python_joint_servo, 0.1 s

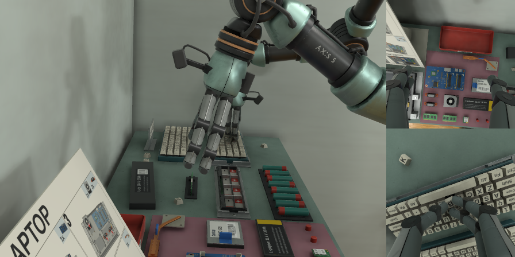R joints -4 42 83 43 -80 -76, 391 -502 856, 0 0 -100, 33 94 0, 3, tips 0 -13 146, 12 10 147, -12 5 145. L joints 17 0 109 0 -107 90, 541 237 1038, 31 0 -95, 0 -100 0, 126, tips 0 75 145, 12 -74 147, -12 -74 147. Torso joints 853. Base. Camera 577 953 1255, -4 -97 -26, -100 3 5
right.servo_j([-0.069, 0.741, 1.442, 0.752, -1.404, -1.320])
right.gripper.move(0.003)
right.move_thumb(0.000, -0.013, 0.146)
right.move_index(0.012, 0.010, 0.147)
right.move_middle(-0.012, 0.005, 0.145)
left.servo_j([0.291, -0.003, 1.895, -0.006, -1.868, 1.569])
left.gripper.move(0.126)
left.move_thumb(0.000, 0.075, 0.145)
left.move_index(0.012, -0.074, 0.147)
left.move_middle(-0.012, -0.074, 0.147)
torso.move(0.853)
base.move(0.000, 0.000, 0.000)

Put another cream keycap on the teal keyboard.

right.servo_j([-0.057, 0.729, 1.420, 0.742, -1.402, -1.327])
right.gripper.move(0.000)
right.move_thumb(0.000, -0.008, 0.144)
right.move_index(0.012, 0.003, 0.144)
right.move_middle(-0.012, 0.004, 0.145)
